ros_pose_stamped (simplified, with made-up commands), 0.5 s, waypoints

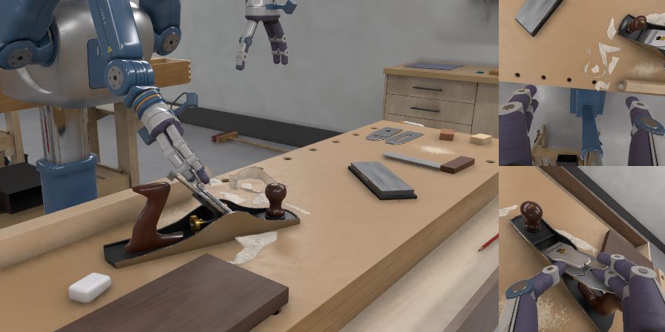R 660 -196 1050, 76 -2 -64, 39 -78 48, 40, tips 0 -31 146, 12 30 146, -12 22 146. L 558 116 1215, 0 0 -100, 1 -100 0, 126, tips 0 75 145, 12 -74 147, -12 -74 147. Camera 1274 -805 1337, -60 74 -30, 77 63 1
right_pose: {position: {x: 0.6595, y: -0.1963, z: 1.0497}, orientation: {x: 0.858, y: 0.294, z: 0.395, w: 0.147}}
right_gripper: {position: 0.0402}
right_thumb: {thumb_x: 0.0000, thumb_y: -0.0313, thumb_z: 0.1457}
right_index: {index_x: 0.0115, index_y: 0.0298, index_z: 0.1465}
right_middle: {middle_x: -0.0115, middle_y: 0.0222, middle_z: 0.1459}
left_pose: {position: {x: 0.5584, y: 0.1164, z: 1.2152}, orientation: {x: -1.000, y: -0.005, z: 0.001, w: 0.001}}
left_gripper: {position: 0.1261}
left_thumb: {thumb_x: 0.0000, thumb_y: 0.0751, thumb_z: 0.1454}
left_index: {index_x: 0.0115, index_y: -0.0741, index_z: 0.1465}
left_middle: {middle_x: -0.0115, middle_y: -0.0741, middle_z: 0.1465}

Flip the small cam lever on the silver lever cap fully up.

right_pose: {position: {x: 0.6646, y: -0.1809, z: 1.0547}, orientation: {x: 0.831, y: 0.298, z: 0.443, w: 0.155}}
right_gripper: {position: 0.0437}
right_thumb: {thumb_x: 0.0000, thumb_y: -0.0308, thumb_z: 0.1460}
right_index: {index_x: 0.0115, index_y: 0.0302, index_z: 0.1471}
right_middle: {middle_x: -0.0115, middle_y: 0.0295, middle_z: 0.1457}
left_pose: {position: {x: 0.5580, y: 0.1175, z: 1.2152}, orientation: {x: -1.000, y: -0.005, z: 0.000, w: 0.001}}
